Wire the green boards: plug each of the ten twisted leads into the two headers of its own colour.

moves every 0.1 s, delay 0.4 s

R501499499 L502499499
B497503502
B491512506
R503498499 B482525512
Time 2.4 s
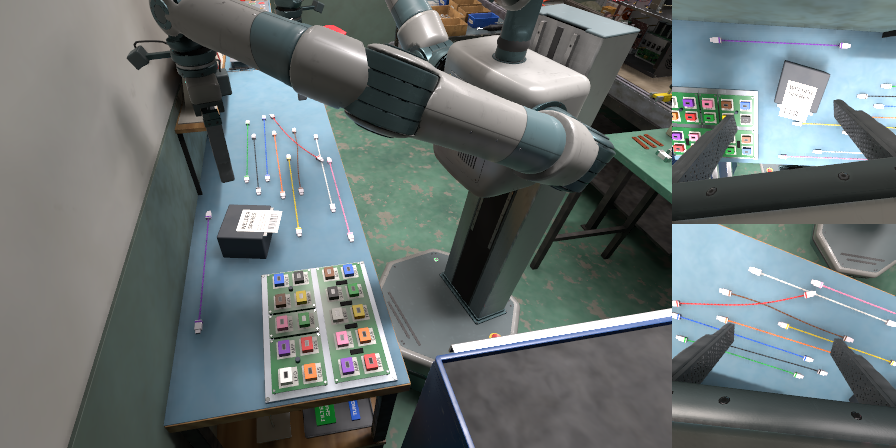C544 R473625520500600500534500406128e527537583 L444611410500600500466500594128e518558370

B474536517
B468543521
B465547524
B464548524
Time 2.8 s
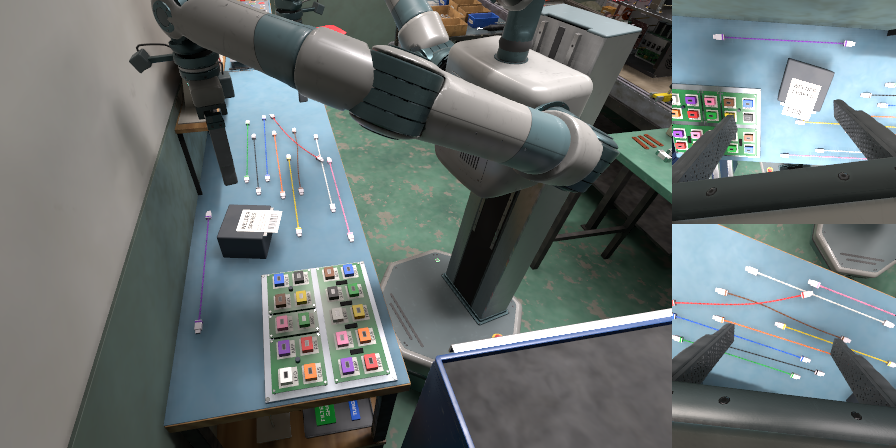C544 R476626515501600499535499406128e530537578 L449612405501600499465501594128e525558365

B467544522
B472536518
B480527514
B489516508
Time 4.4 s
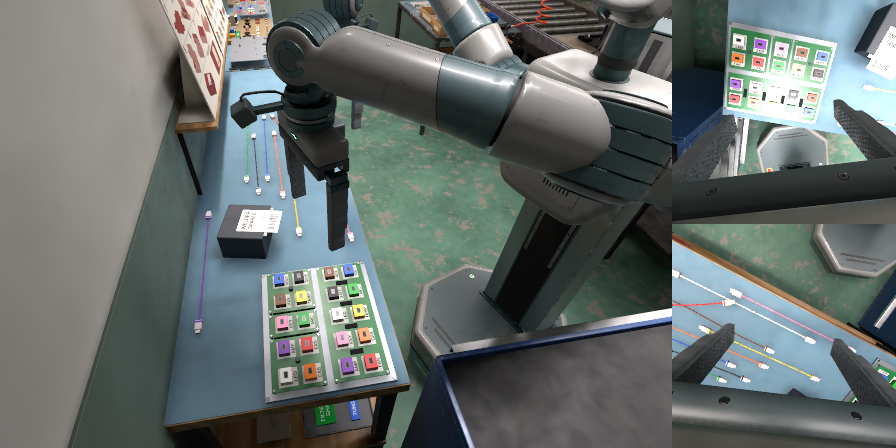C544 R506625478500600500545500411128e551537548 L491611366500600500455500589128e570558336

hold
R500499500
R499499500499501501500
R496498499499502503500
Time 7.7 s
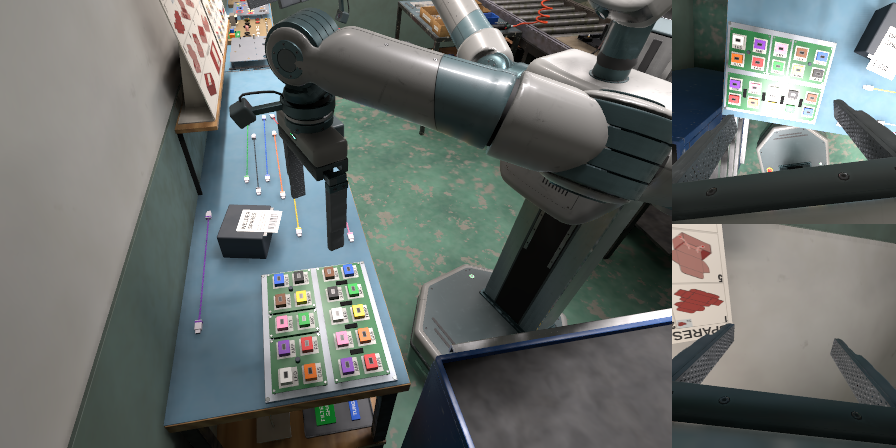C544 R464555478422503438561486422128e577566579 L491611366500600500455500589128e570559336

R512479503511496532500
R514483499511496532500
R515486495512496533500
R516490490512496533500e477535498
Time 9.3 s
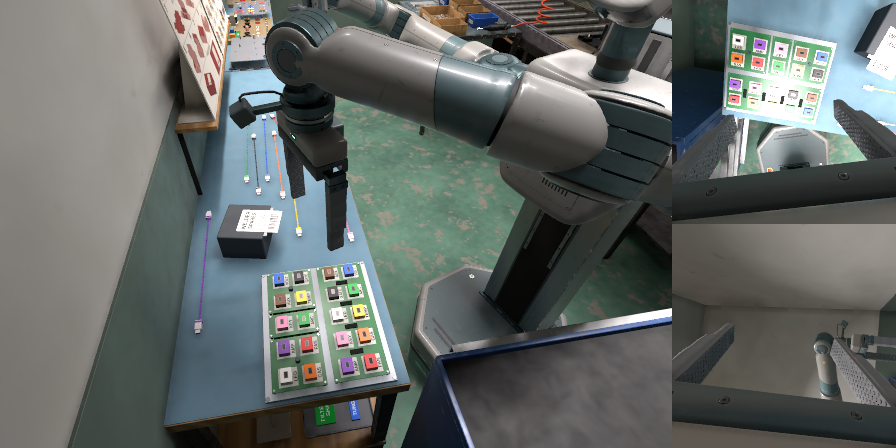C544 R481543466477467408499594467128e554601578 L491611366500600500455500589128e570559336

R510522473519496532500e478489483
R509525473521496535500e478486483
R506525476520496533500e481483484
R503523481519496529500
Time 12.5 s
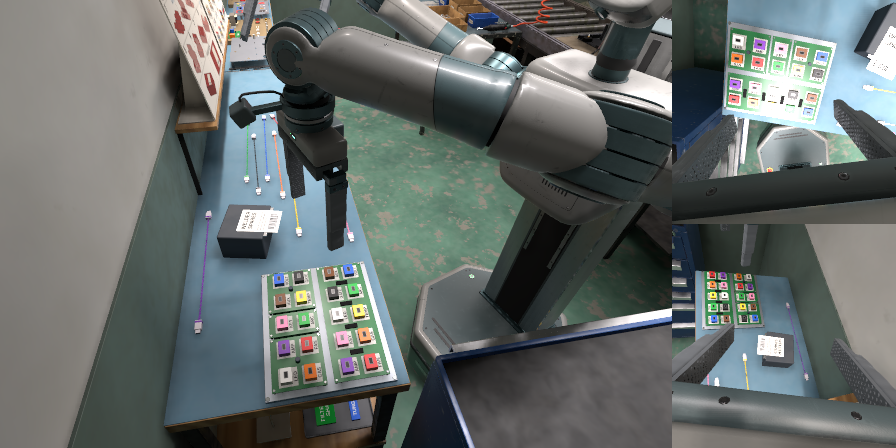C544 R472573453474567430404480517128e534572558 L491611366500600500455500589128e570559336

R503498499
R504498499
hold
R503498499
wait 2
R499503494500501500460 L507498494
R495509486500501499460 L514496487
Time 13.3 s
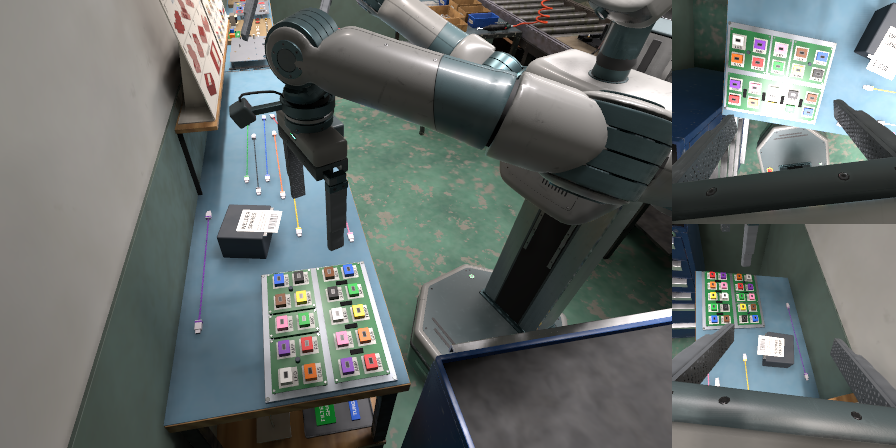C544 R472573453474567430404480517128e534572558 L491611366500600500455500589128e570559336

R490519474500501499460 L526494474
R485527463500502498460 L535492463
R481533455499502498460e482494477 L543490455
R479536451499503498477 L547489452e541492453
R477538452498503498500 L550489452
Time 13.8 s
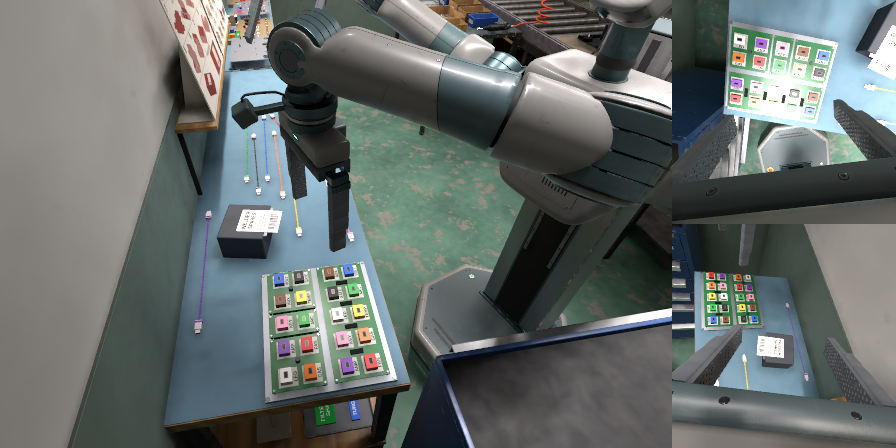C544 R471575451474567430404480518084e532572556 L493610364500600500455500589128e573558331

R477540452498504498500 L551490453
R476542454498504497500 L554494455
R476543454498505497500 L555497458e549502459
R476544455498505497500 L558501460e551504461
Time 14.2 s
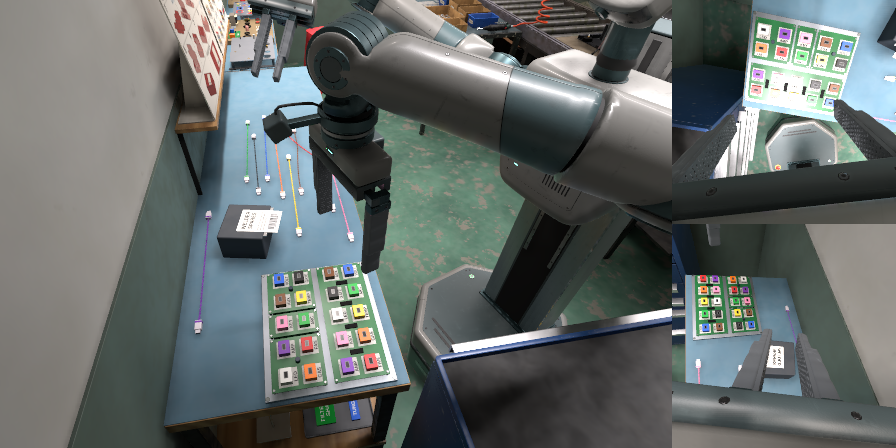C544 R464586436474567431403483520032e526569548 L507608349499600500455500589128e587555313

R476545455498505497500 L560503463e553506463
R476545456498505497500 L562504464e554509465
R476544456498505497500 L562505465e555512468
R476545456498505497500 L562506464e556514471
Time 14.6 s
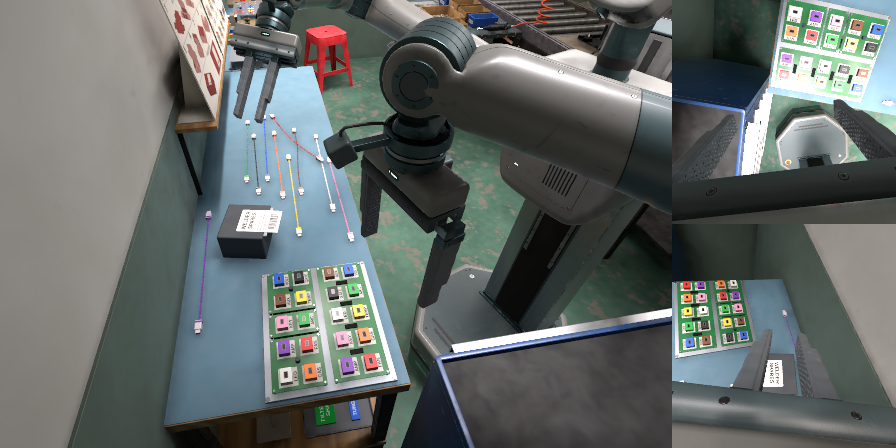C544 R455601420473567431404487525032e517570537 L524606333499600500455500589128e604555298

R476545456498505497500 L561506465
R476545456498505497500 L561508467
R477546457498505497500 L561511470
R480548458498504498500e482522450 L562514472
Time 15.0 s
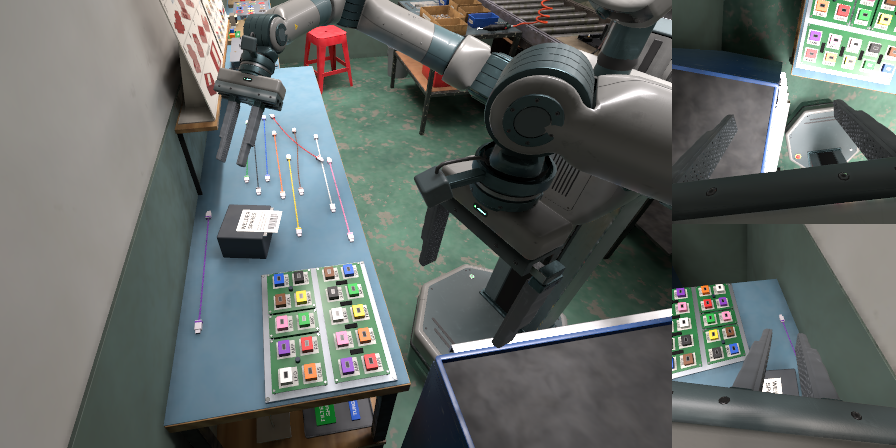C544 R446616405472567431405492530032e509573523 L544608320499600500455500589128e624558286

R482549459498503499500 L562517474
R484550460499503499500 L561518476e557526488
R485552460 L557518479
R486552460499502499500 L545514483
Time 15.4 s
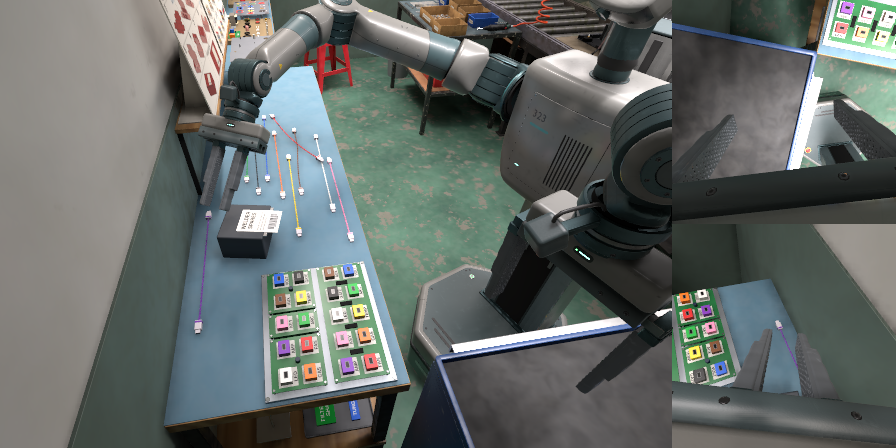C544 R438633390472567431406497535032e502579507 L564611309499600500455500589128e644566277

R486552461499502499500 L533510488
R486549465 L518505494
R488545470499502500500
R491534479
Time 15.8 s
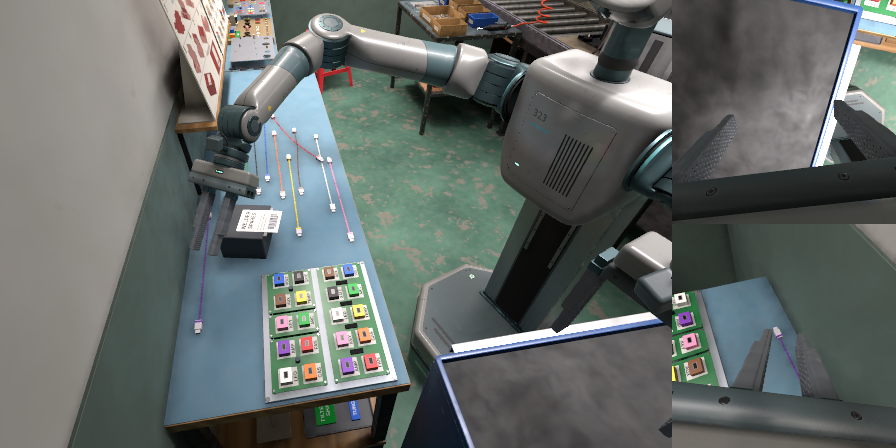C544 R432650376471566431407499537032e497589491 L584617300499600500455500589128e663575273

R495524487
R497512495 L501498502
hold
hold
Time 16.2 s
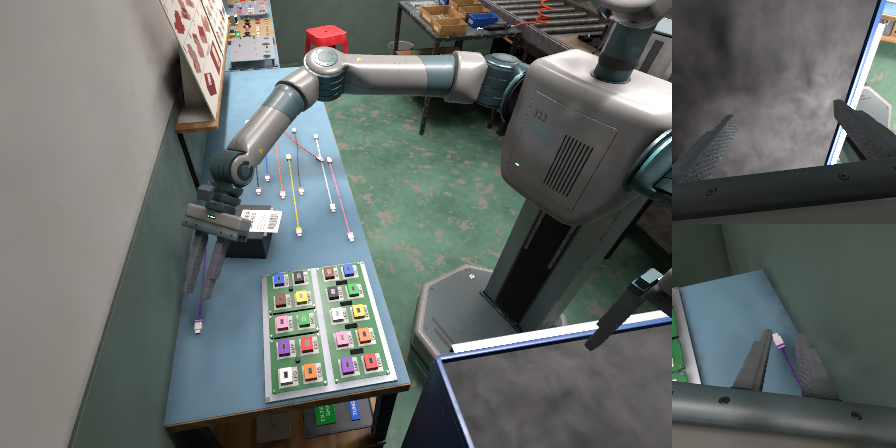C544 R427667364471566431408500539032e496602477 L590620297500600500455500589128e668578273

hold
hold
hold
R501498502
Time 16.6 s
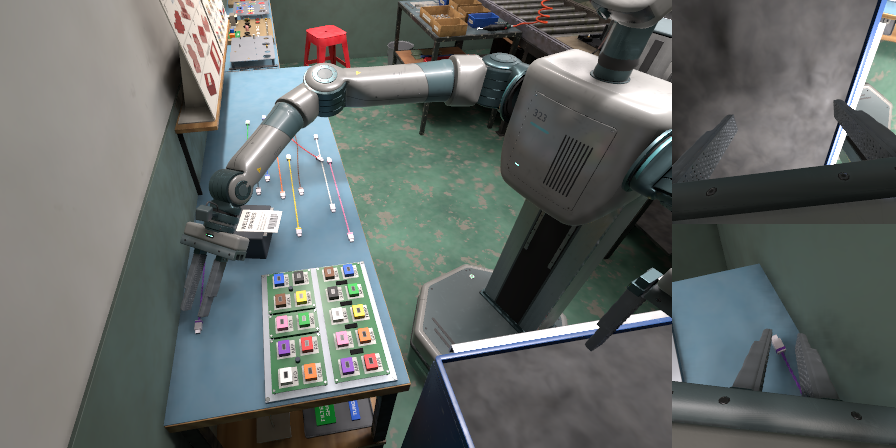C544 R426672362470566431408500539032e496605474 L590619297500600500455500589128e668578273

R500498503 L501498502
hold
hold
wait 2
R501502499
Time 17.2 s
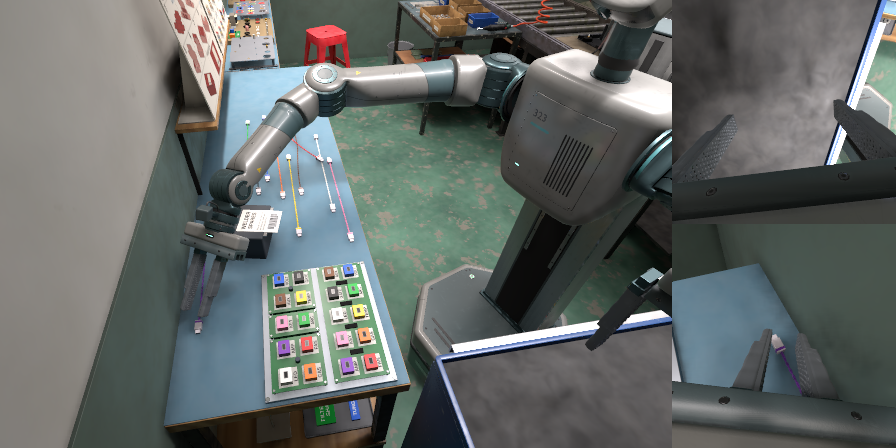C544 R426672362470566431408500540032e496605475 L590619297500600500455500589128e668577273

R501505497
R502511494
R501514493
R501515493
R501514494
R501509497
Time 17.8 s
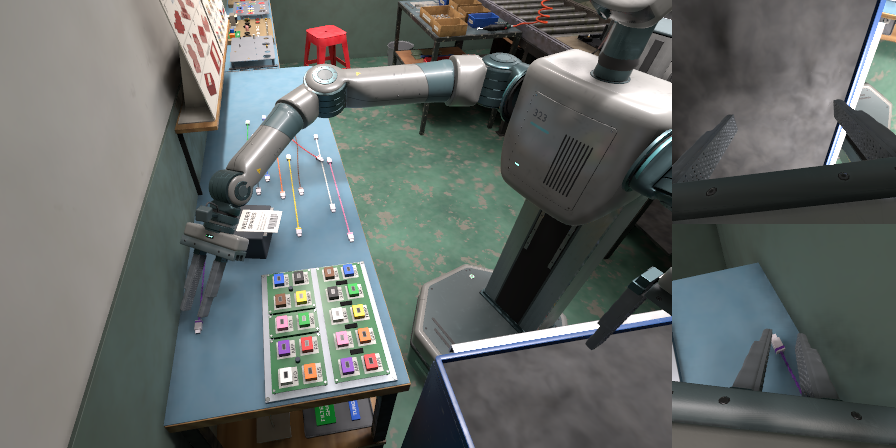C544 R426673361470566431408500539032e496607473 L590619297500600500455500589128e668577273

R501506499
hold
hold
hold
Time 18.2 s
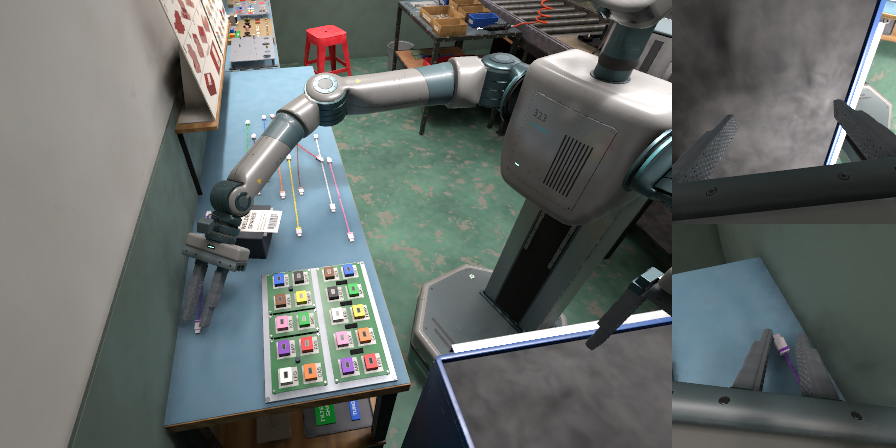C544 R426678359470566431408500539032e497611470 L590619297500600500455500589128e668577273

R500499502500500500468
hold
hold
R501499501
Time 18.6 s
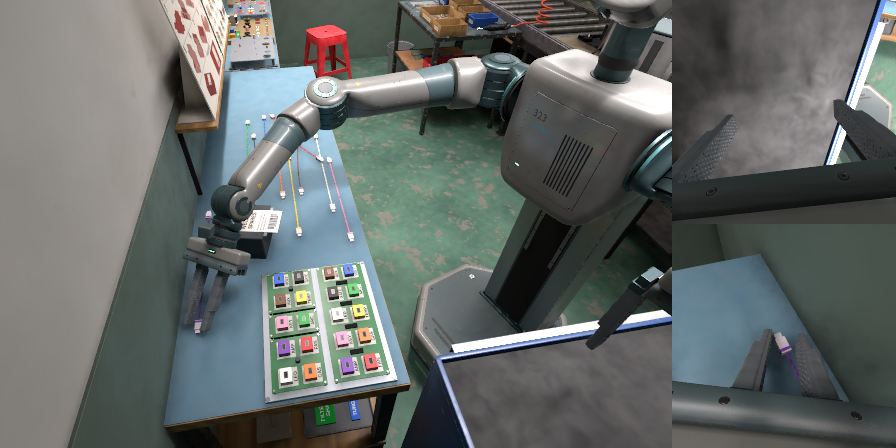C544 R426680358470566431408500539032e497611470 L590619297500600500455500589128e668577273

hold
hold
R501494501
R501489501
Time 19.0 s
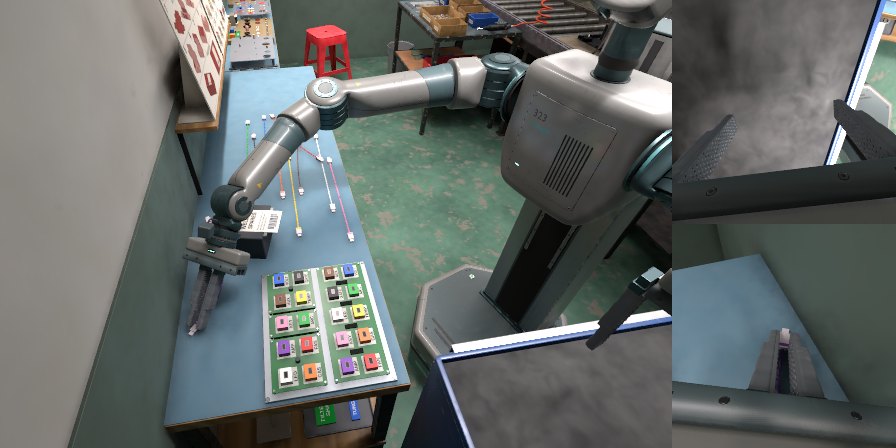C544 R426680359470566431408500539013e497611470 L590619297500600500455500589128e668577273

R503480500502498502500
R506475498504496505500
R511473495508492508500
R514474492511490510500
R516475491513488512500
R517476490514488513500
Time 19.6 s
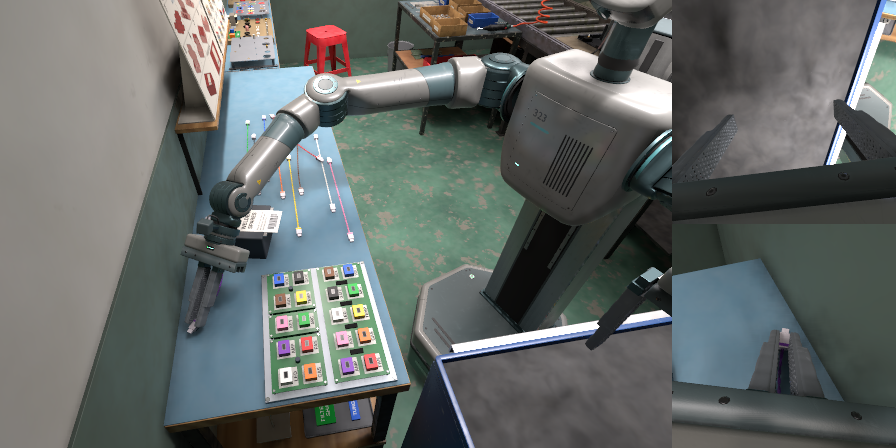C544 R426675358470567432407497538013e497607470 L590619297500600500455500589128e668577273

R517476490514487513500e507469479
R518477491515487513500e508470477
R517476490515487514500
R517477491515487514500
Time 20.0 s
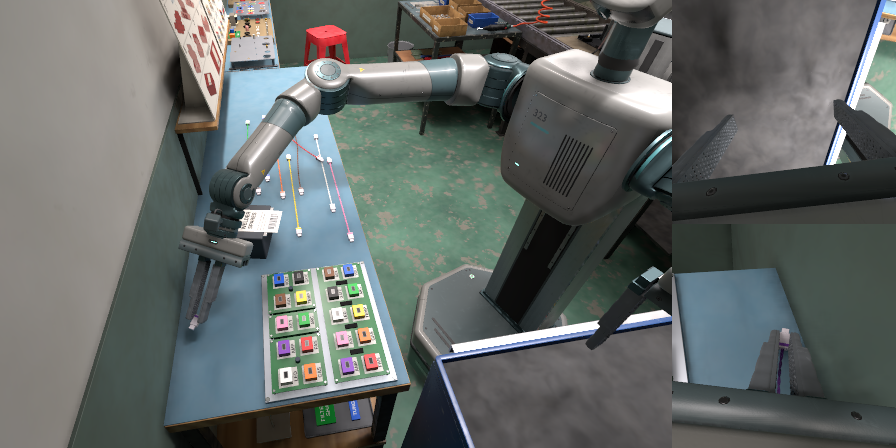C544 R431666355470572437405481524013e498597466 L590619297500600500455500589128e668577273

R517476490514487514500
R517477491514487513500
R517477490514487513500
R517477490515487513500
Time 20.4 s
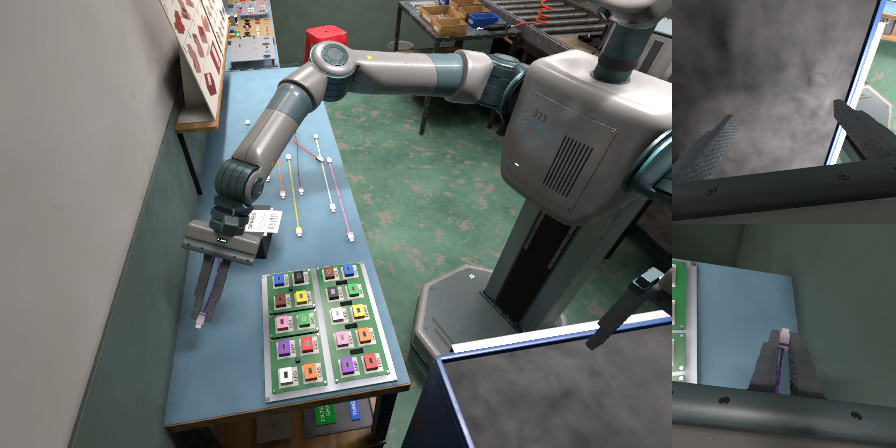C544 R436659351467577446407463504013e500586460 L590619297500600500455500589128e668578273

R517476490515487514500
R517476490515487514500
R518477491514487514500
R517477491514488513500
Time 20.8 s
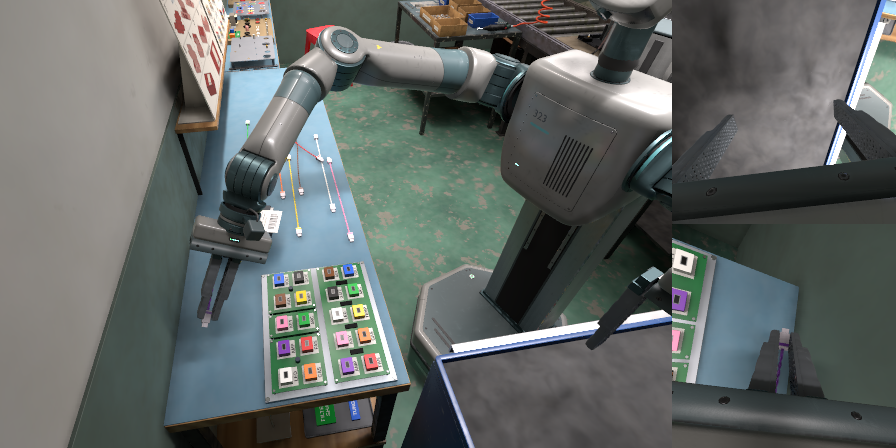C544 R442652347463580454415451483013e504577453 L590619297500600500455500589128e668577273

R517477491514488513500
R517476490514487513500
R517476490515487514500
R517477490515487514500
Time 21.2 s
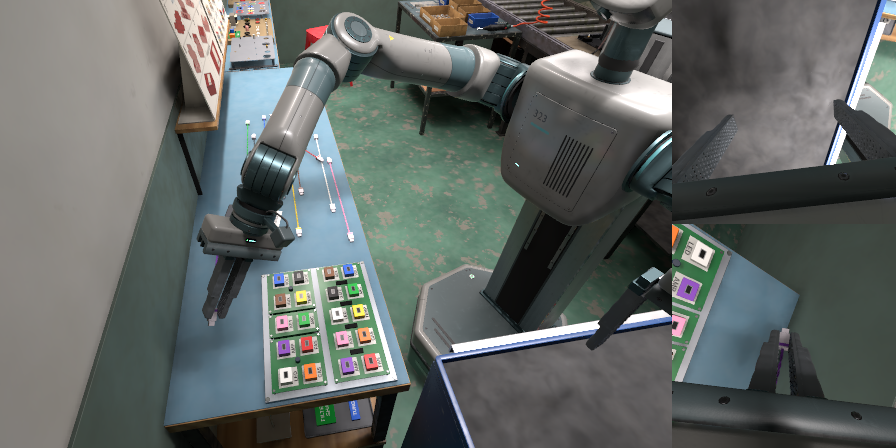C544 R447644343456581462428443461013e509569446 L590619297500600500455500589128e667577273

R517478491514487514500
R517481492514487514500
R516487494514487514500e513492485
R516494497514487514500e509497487
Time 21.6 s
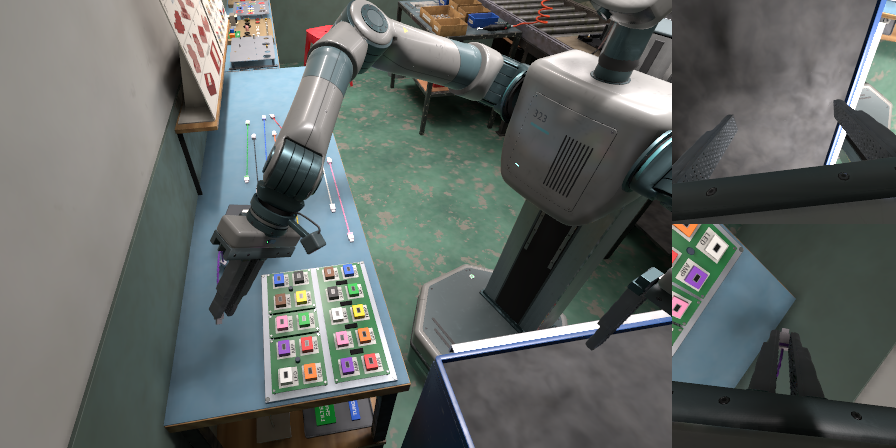C544 R453636339449580469445441441013e515563439 L590619297500600500455500589128e667577273

R516503500514487513500
R515509502514487513500e505502490
R515513503515487513500e502507491
R516515504515487514500
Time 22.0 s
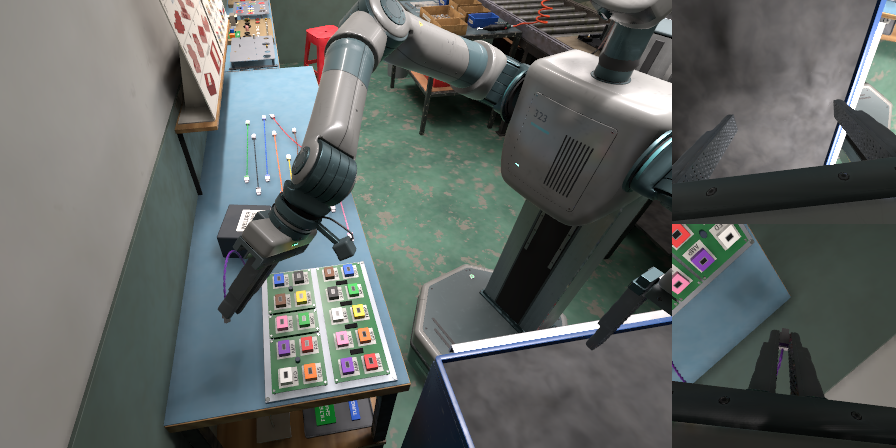C544 R458632336440576474464446424013e520559434 L590619297500600500455500589128e667577273

R516516504514487514500e503506490
R516515504514488514500e501510491
R515515504514488513500e500511491
R516516505514488513500e498514492
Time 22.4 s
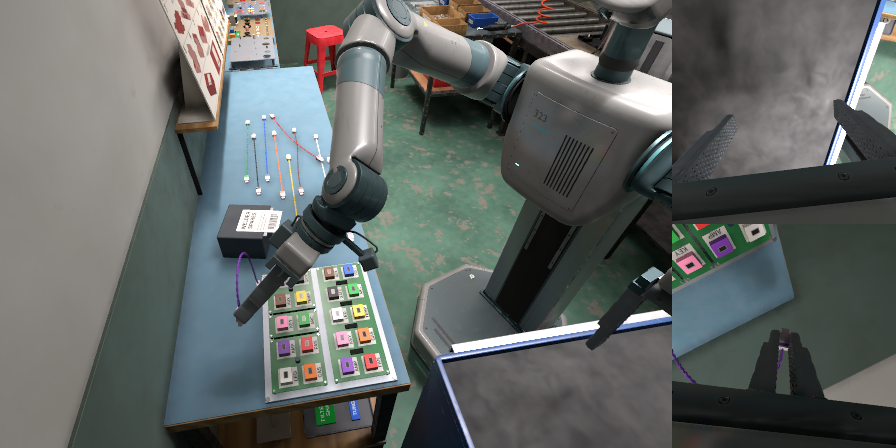C544 R463636336433571476485456411013e521559432 L590619297500600500455500589128e667577273

R519518509513489512500e496513496
R523521515510491509500
R527525523507494506500
R529528528504496502500
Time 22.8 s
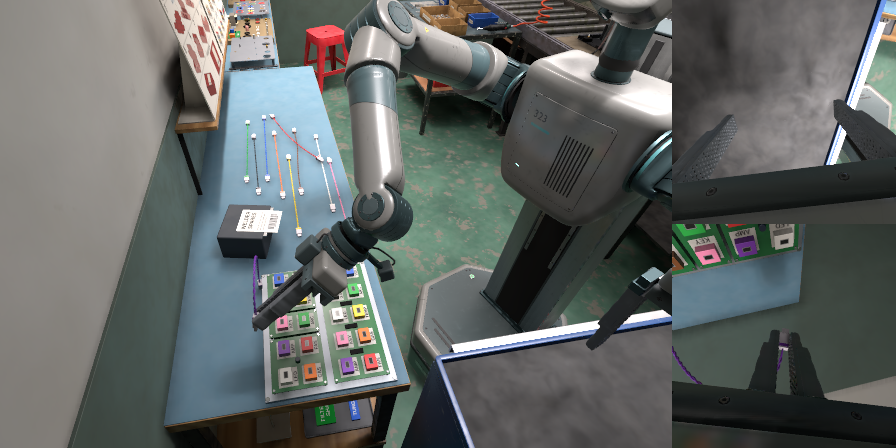C544 R468641337426563477504471404013e521561430 L590619297500600500455500589128e667577273

R524528526504498496500
R515525518505499491500
R503522508507500485500
R494518499508499482500
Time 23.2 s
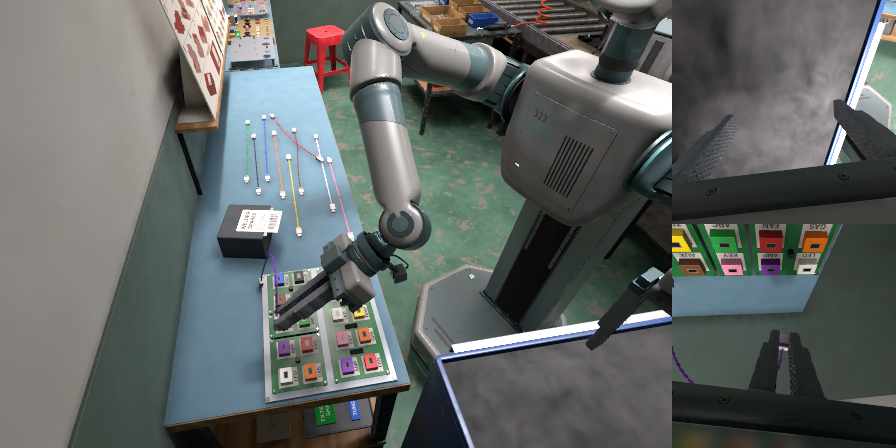C544 R477650343423559477515481403013e520563430 L590619297500600500455500589128e667577273

R489516493508499480500
R487515491507498481500
R489517492505498485500
R490517494503499490500
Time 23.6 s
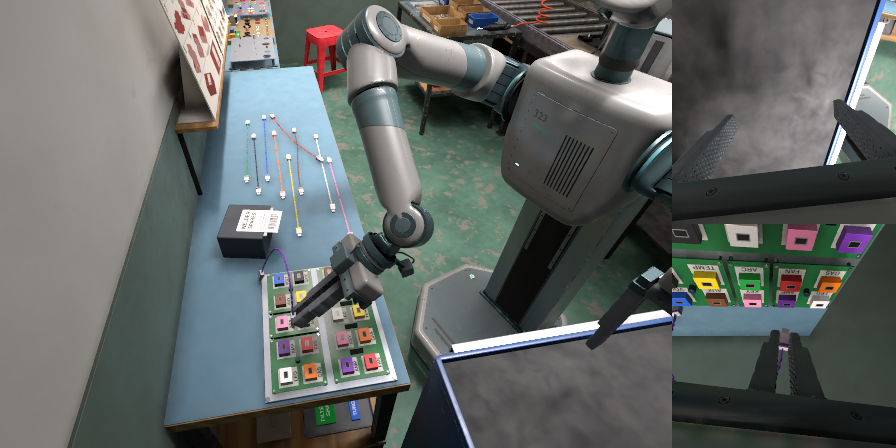C544 R480658347432571481514486402013e517566433 L590619297500600500455500589128e667577273

R493516497502499495500
R495512498
R497507500500500499500
hold
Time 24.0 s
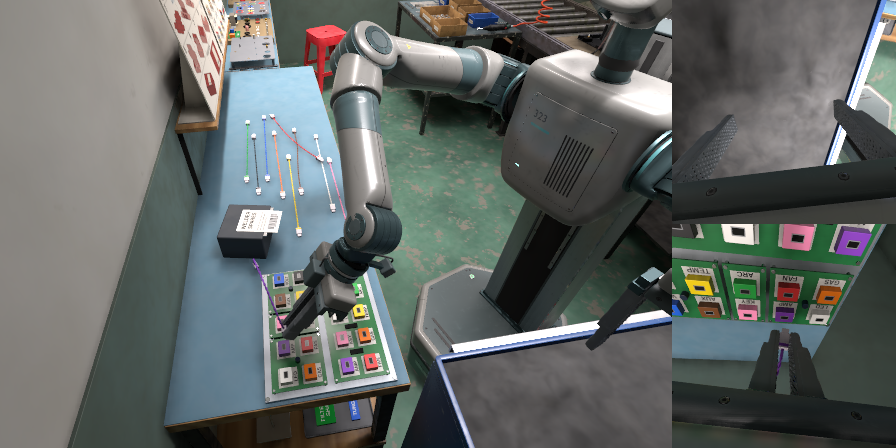C544 R475664344447584485513491401013e514573433 L590619297500600500455500589128e667577273

hold
hold
R501502502500500501500
R501505501
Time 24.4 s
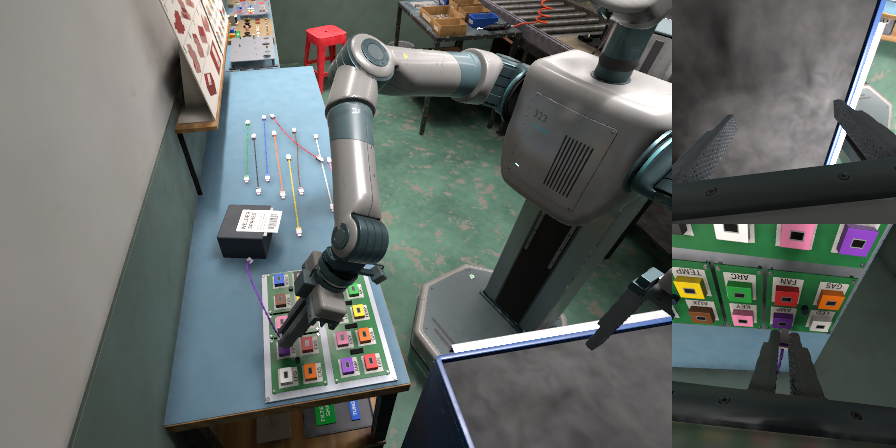C544 R474667343449585486513491401013e514576432 L590619297500600500455500589128e667577273

R501507501
R500507502500500500500
R498504504
R496502506
R497502506502500504500
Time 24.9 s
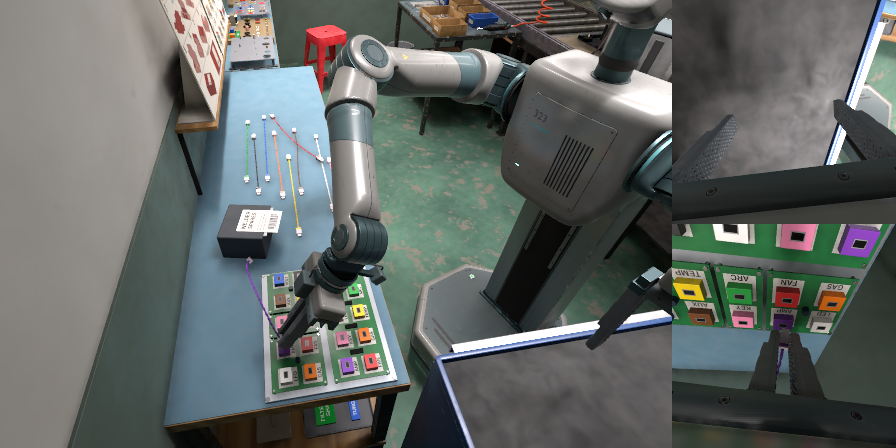C544 R474668343449585486513491401013e514577431 L590619297500600500455500589128e667577273

R498502504504500509500
R500502502505500514500
R500502502505500515500e509509482
R499504501504501511500
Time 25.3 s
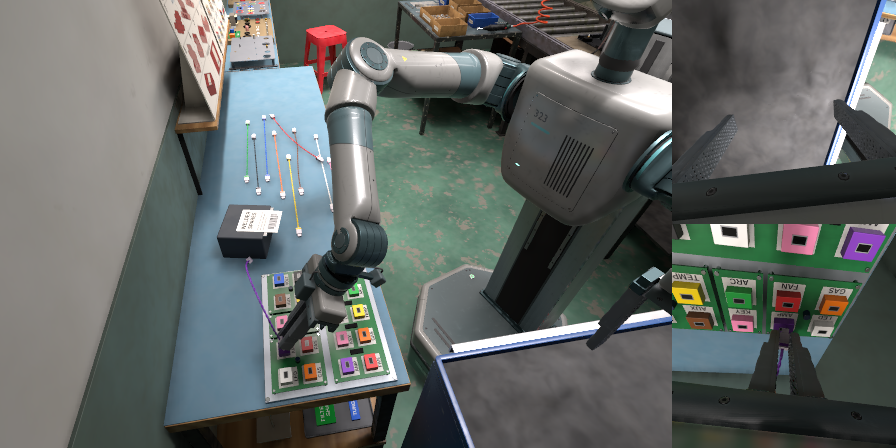C544 R473670344449585485514491401013e513577432 L591619297500600500455500589128e667577273

R499506501502501505500
R498507500
R498507500
R498507500
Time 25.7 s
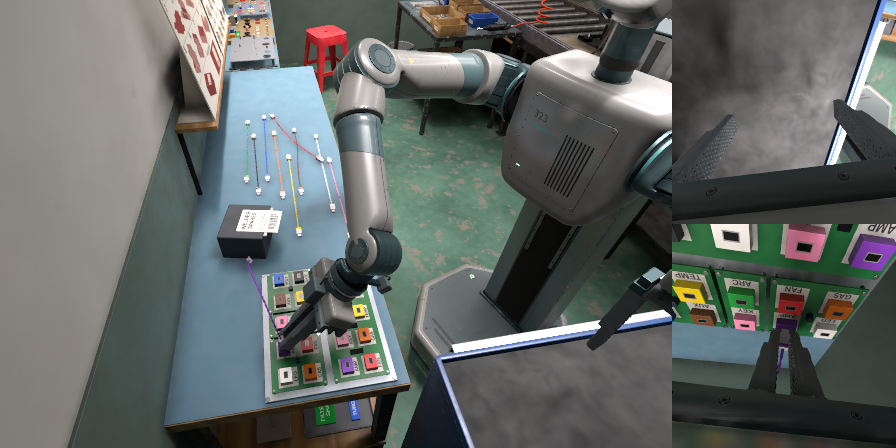C544 R474670344437577489515498401013e516578426 L591619297500600500455500589128e667577273

hold
hold
hold
R498510502
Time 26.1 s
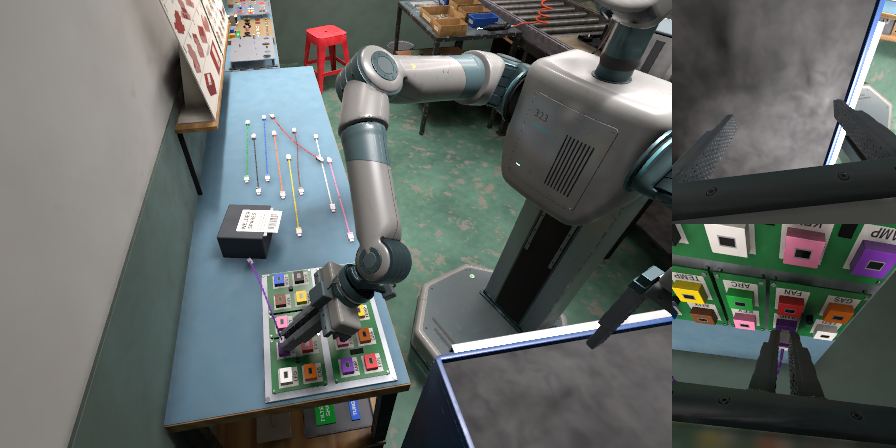C544 R474671344435575491514500401013e517579425 L591619297500600500455500589128e667577273

R497514502500500498500
R497516502
hold
R499509502501500499500
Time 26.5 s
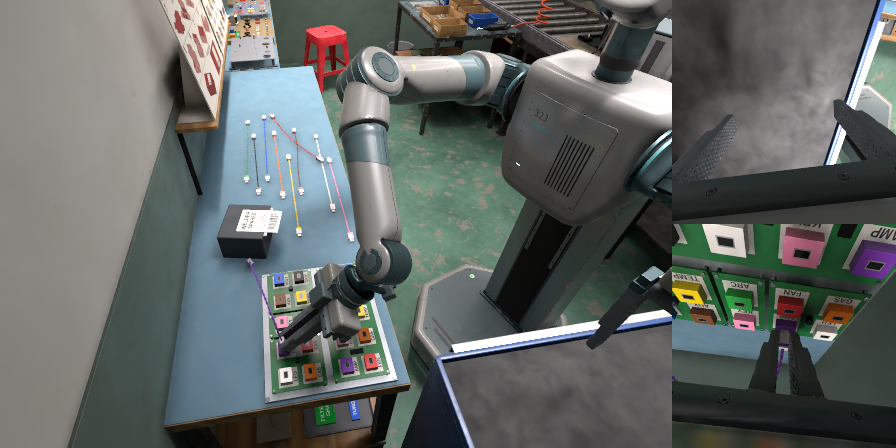C544 R474671344435575491514500401013e517579425 L591619297500600500455500589128e667577273

R500505502
R501502502501500499500
R501499502500500500500
R501498502
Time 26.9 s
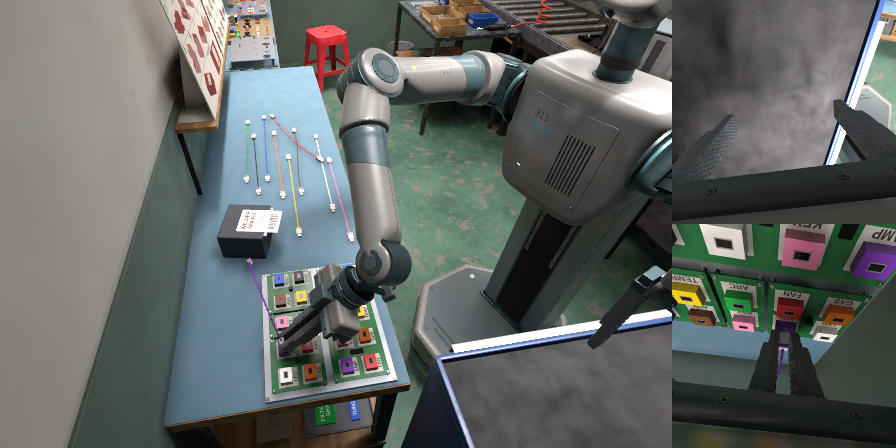C544 R474671343434575491514500401013e517580425 L591619297500600500455500589128e667577273

hold
hold
hold
hold
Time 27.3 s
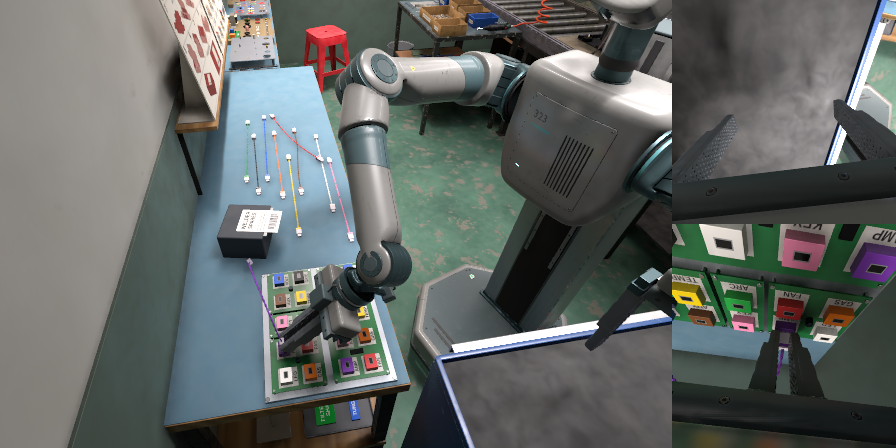C544 R474672343434575491514500401013e517580425 L590619297500600500455500589128e667577273

R501498502500500500511
hold
hold
hold
R501498501
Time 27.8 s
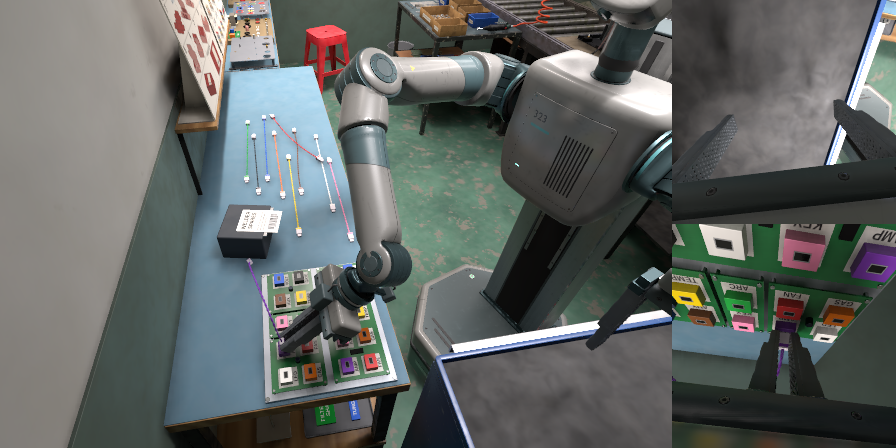C544 R474672343434575491514500401014e517579425 L590619297500600500455500589128e667577273

R504495502
R508489505500501499497
R513481511499503498500
R515475520499507496500
R514470531498512494500
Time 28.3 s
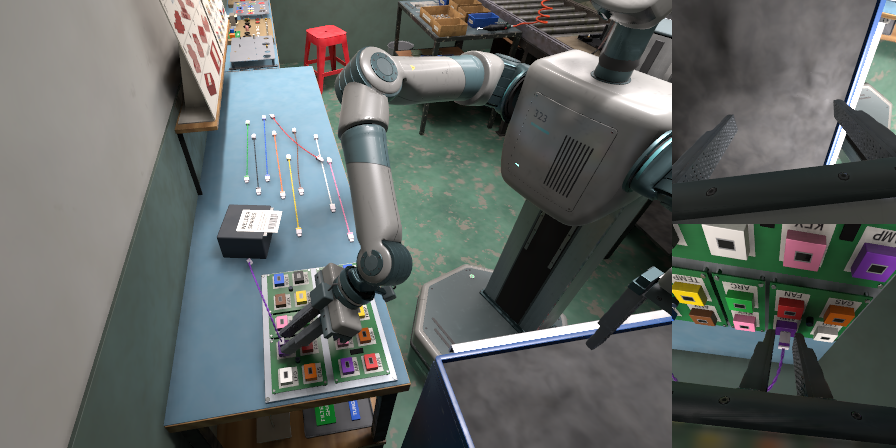C544 R474671344434575491514500401024e517579425 L590619297500600500455500589128e667577273

R511469539498516492500
R507470544497519490500
R502474543497520490500
R497479538497521489500
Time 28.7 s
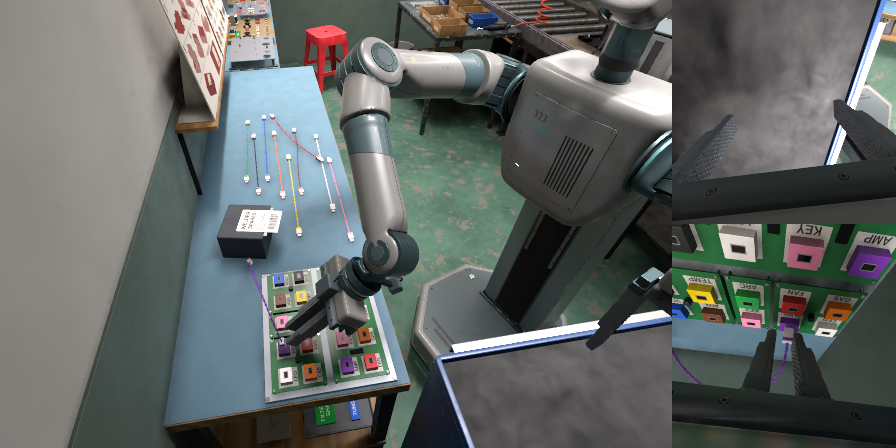C544 R478665348436576493509499400021e516572429 L590619297500600500455500589128e667577273

R493483533497521489500
R490487528497521489500
R488489526497521489500
R487490524497521489500
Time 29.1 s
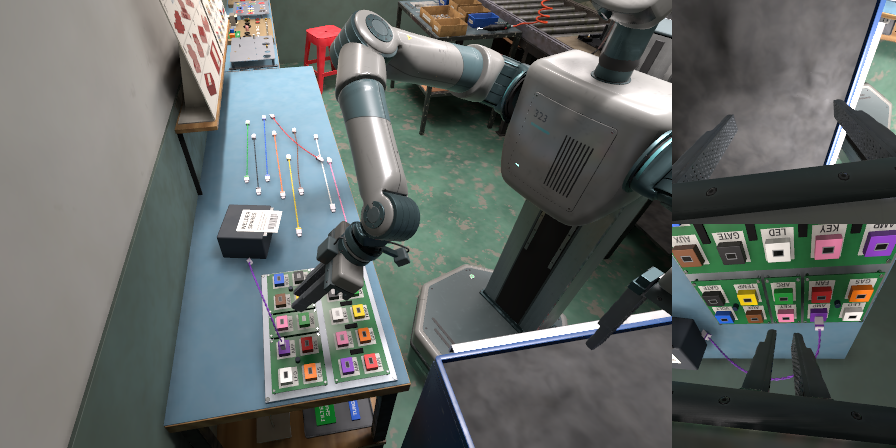C544 R480655361444583503488495401021e514566439 L590619297500600500455500589128e667577273

R487490524497520489500
R487490524497520490500
R487490524497520490500
R487491525497521489500
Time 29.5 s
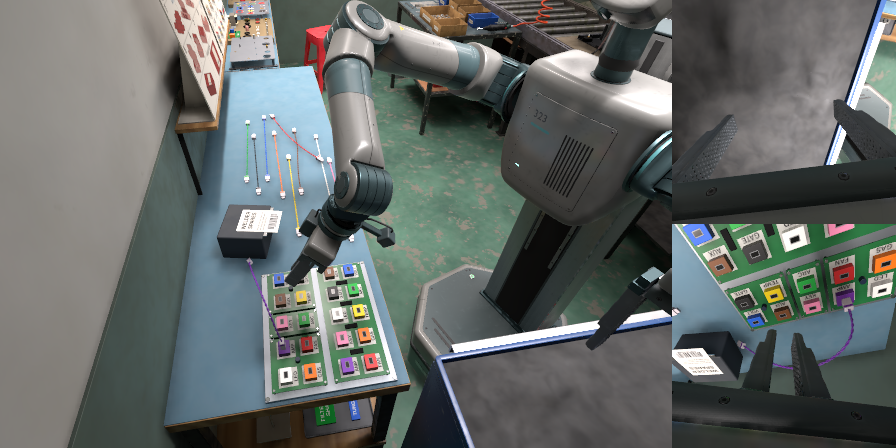C544 R477651371457590512463495407021e511566445 L590619297500600500455500589128e667577273

R486492526497521489500
R485495529497521489500
R483498532497521490500e492508515
R483502535497520490500
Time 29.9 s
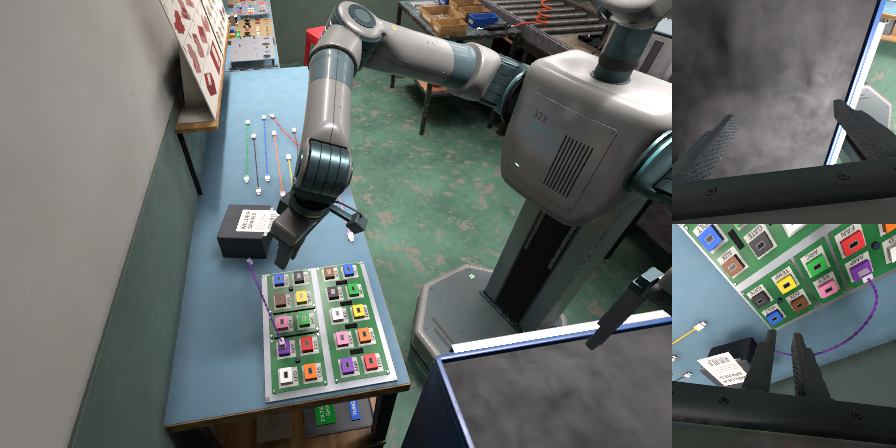C544 R473648378472595517441497419021e508568450 L590619297500600500455500589128e667577273

R484507533498518491500
R487513528498515493500
R491516521499510495500
R495516513499506497500
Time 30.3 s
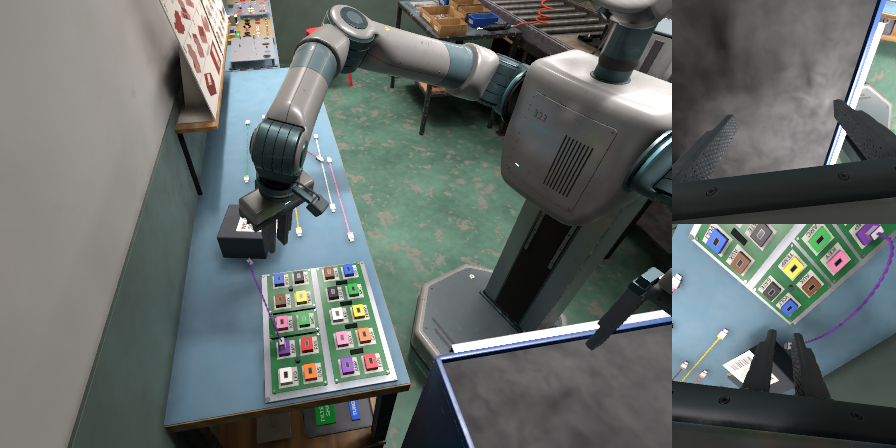C544 R467647388489598518423503436021e505570456 L590619297500600500455500589128e667577273

R499512507
R500506503
hold
hold
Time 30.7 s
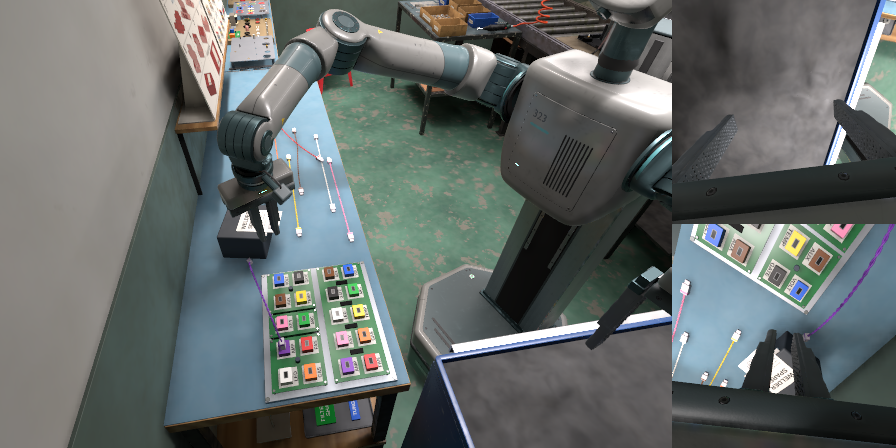C544 R463651397500599517414509449021e503575461 L590619297500600500455500589128e668578273

hold
hold
hold
hold
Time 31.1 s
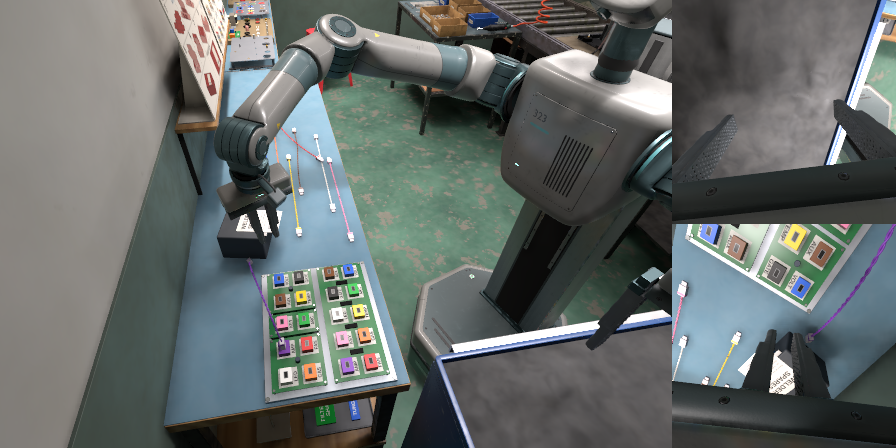C544 R463654398501599516413509451021e502576462 L590619297500600500455500589128e668578273

R501500502
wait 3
R500499501 B501500500
B508498500
B520494500
B530490500
B533489500
B527491500
